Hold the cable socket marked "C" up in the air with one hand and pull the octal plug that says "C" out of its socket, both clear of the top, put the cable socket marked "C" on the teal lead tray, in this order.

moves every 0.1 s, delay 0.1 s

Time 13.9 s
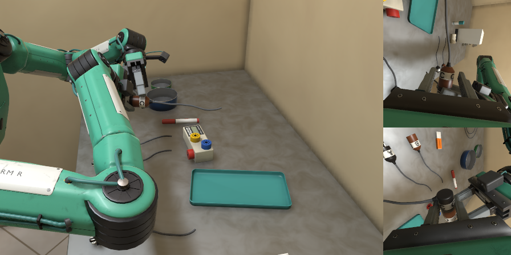C533 R457619465527573563503434575031e471596344 L466618462524547415500413451049e384631557

L499500498
hold
L499499499501500500460
L499499499501500500460
L499499499500500500460
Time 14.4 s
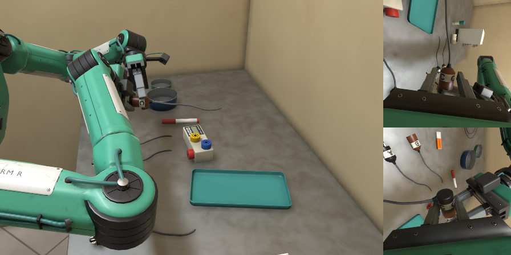C533 R457619465527573563503434575031e471596344 L466618461524548415500413451033e384631557

L499499499500500500490
L499499499500500500490
L499499499500500500490
hold
hold
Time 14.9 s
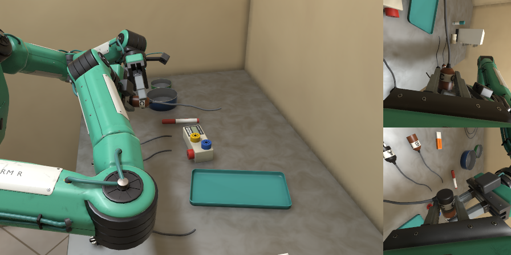C533 R457619465527573563503434575031e471596344 L466618461524548415500413451030e385631557

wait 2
R497499499
R495499499
R491499499
R488498499
R485498499
R482499499
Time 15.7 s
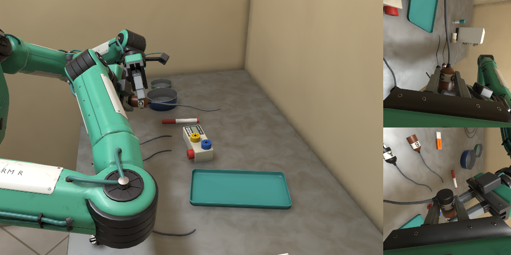C533 R456619465528573562504434575031e471596345 L465618461523548415500413451030e384631557

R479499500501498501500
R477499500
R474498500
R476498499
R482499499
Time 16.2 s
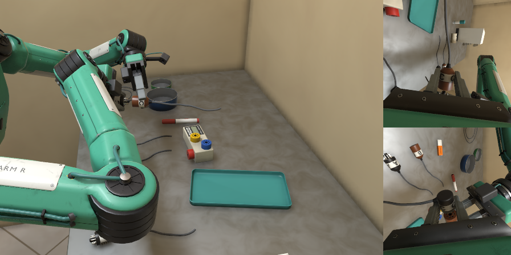C533 R449619465527572563504433575030e471597347 L466618461523548415500413451030e384631557

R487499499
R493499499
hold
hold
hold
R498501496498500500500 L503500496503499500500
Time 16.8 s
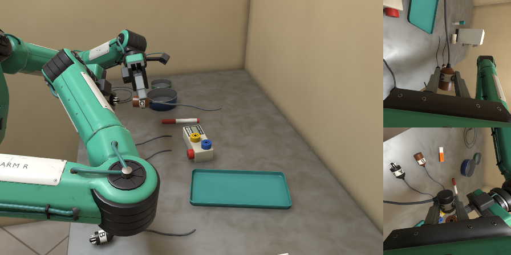C533 R443619465527572563504434575030e471597350 L466618461524548415500413451030e385631557

R498503492495500500500 L508502493506499500500
R497507486490499501500 L515505488511498501500
R497511480486498502500 L522508484514497501500
R496513477484498502500 L525508481517497501500
R496513476483498502500 L527509481518497502500
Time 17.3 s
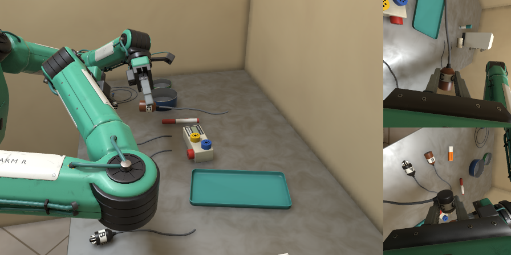C533 R442622460525580554503444583030e472593350 L472621457525559423503420440030e396630553

R495514477483498501500 L527508481519496502500
R495515477483499501500 L527508481519496501500
R495516476482499501500 L526508482519497501500
R496517476482498502500 L526508482519497501500
R496521476483498502500 L526508482519496501500
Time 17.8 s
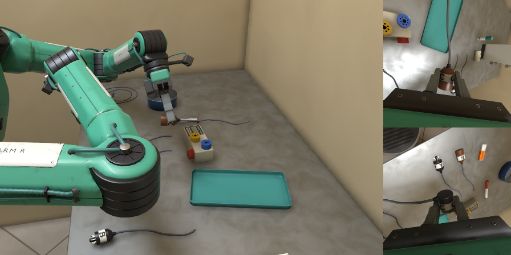C533 R440630448522594528502471596030e472587352 L487626448526581448509445417030e420623540

R496526476484499502500 L527508481518496501500
R496532479486499501500 L527510482518497501500
R497536484488499501500 L527512482519497501500
R498531491 L526516482519497501500
R499520497 L525520482518497501500
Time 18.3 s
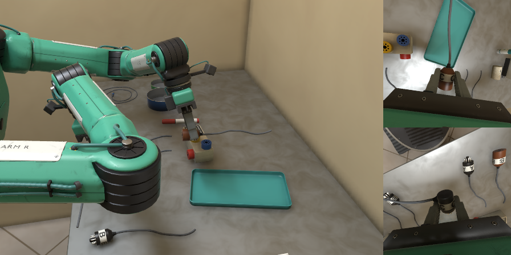C533 R439645438518598502499498600030e472590355 L501631439526594480515476404030e440614522

R498509499500500500500 L522529485515497501500
L517535488512497501500
R499499500 L509531493507499500500
L502522497
L499511500
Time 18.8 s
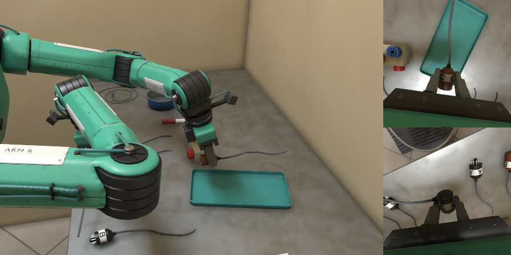C533 R439651437518598500499500600030e472592355 L512646432524597505520500402030e448612505

hold
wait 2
L499499500
hold
hold
R499507500 L497506501
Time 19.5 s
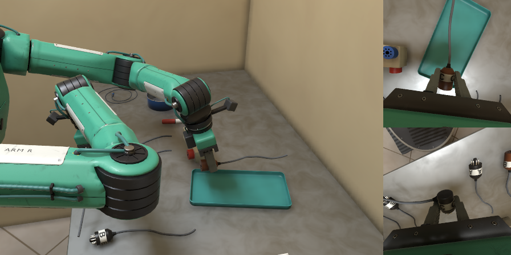C533 R439651437518598500499500600030e472592355 L512649432525597505519500402030e448613506

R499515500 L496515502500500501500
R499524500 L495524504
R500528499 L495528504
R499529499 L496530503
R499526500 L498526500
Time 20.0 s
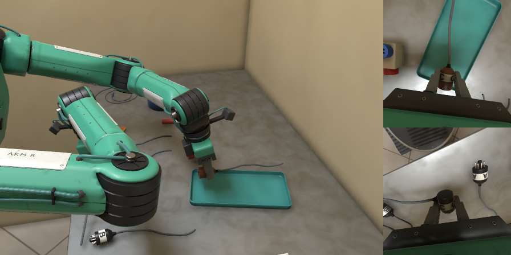C533 R439660437518598500499500600030e471597355 L510658433524597505519500402030e445617507

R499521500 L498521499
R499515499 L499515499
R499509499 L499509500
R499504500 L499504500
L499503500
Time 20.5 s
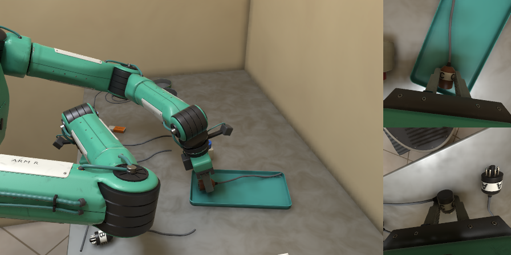C533 R439670437518598500499500600030e470603355 L510668434524597505519500402031e444622507

hold
hold
R500501500500500500520 L499503500500500501519
hold
hold
L499499499
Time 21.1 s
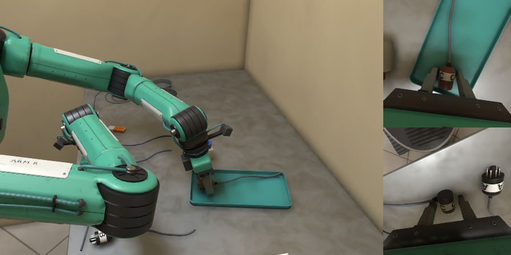C533 R439671437518598500499500600050e470603355 L510669434524597505519500402050e443622507

R498496499 L498495499
R497492499 L497491499
R497486499e501497497 L496486499
R496481500 L494481499e501497499
R494473500 L492473498
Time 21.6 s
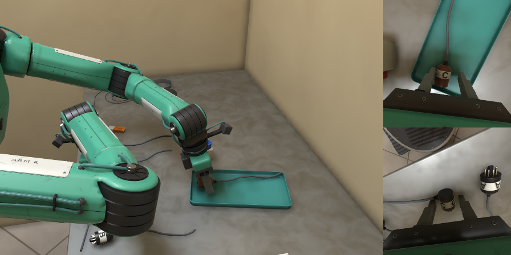C533 R438668437518598500499500600050e470602355 L509667434524597505519500402050e444621508

R492465500 L490465498
R491459499 L489459498
R491457499 L489457498
R492461499 L490462498
R494470500 L492469498e506483501
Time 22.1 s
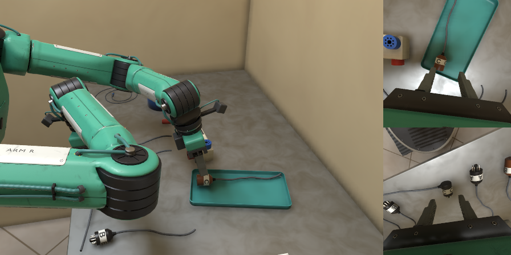C533 R435650437518598500499500600050e472593357 L504649433524597505519500402050e446615509

R496481500 L494481498e505485501
L497491499
R499498499
hold
hold
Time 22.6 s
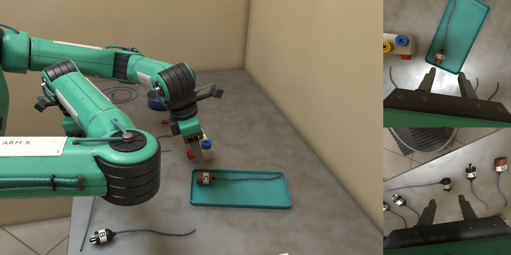C533 R433641437518598500499500600050e472588358 L502640432524597505519500402050e447610509

hold
hold
hold
hold
hold
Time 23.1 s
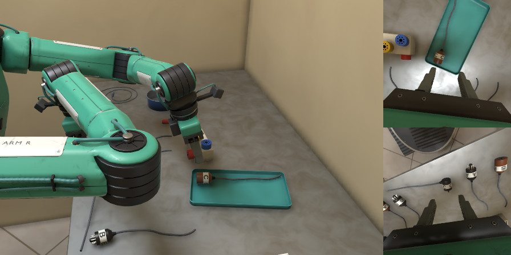C533 R433641437518598500499500600050e472588358 L502640432524597505519500402050e447610509

hold
hold
hold
hold
hold
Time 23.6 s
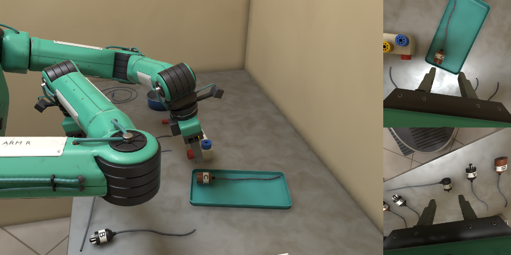C533 R433641437518598500499500600050e472588358 L502640432524597505519500402050e447610509

done
